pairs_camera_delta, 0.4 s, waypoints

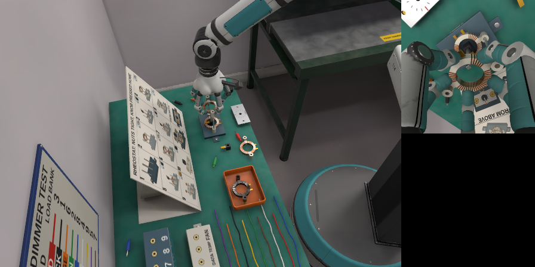R 35 -99 1055, 7 62 78, -97 21 -8, 49, tips 0 -29 146, 30 -10 146, 20 28 146, -20 27 146, -28 -10 146. Camera 884, -7 -62 -78

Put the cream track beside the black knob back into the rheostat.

position x=+0 y=+2 z=+5 rotation rx=+0.6 ry=+2.0 rz=-1.0 grip=-15 thumb thumb_x=+0 thumb_y=+11 thumb_z=-4 index index_x=-16 index_y=+5 index_z=-7 middle middle_x=-10 middle_y=-13 middle_z=-7 ring ring_x=+10 ring_y=-14 ring_z=-7 little little_x=+17 little_y=+5 little_z=-8
